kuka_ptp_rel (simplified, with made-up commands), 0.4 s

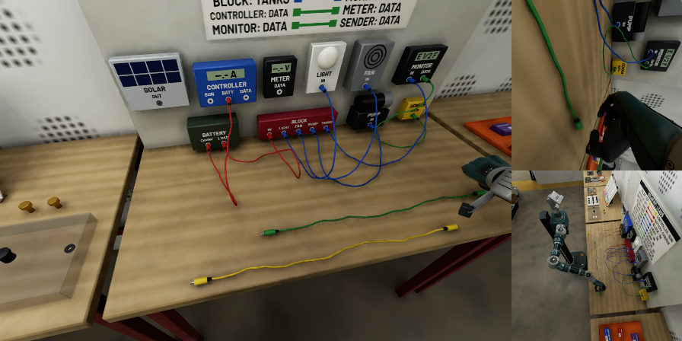R joints 74 100 -97 85 28 -28 17, 405 -752 45, -1 -77 -63, 100 -1 -1, 14, tips 17 26 106, 17 68 108, 7 43 74, -10 41 66, -22 40 59. Torso joints 656. Base. Head -12 45. Camera 131 -24 520, 69 -14 -71, -21 -98 0

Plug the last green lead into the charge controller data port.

PTP_REL {A1 -0.45, A2 -1.46, A3 -2.80, A4 -3.06, A5 -3.46, A6 2.44, A7 4.91}
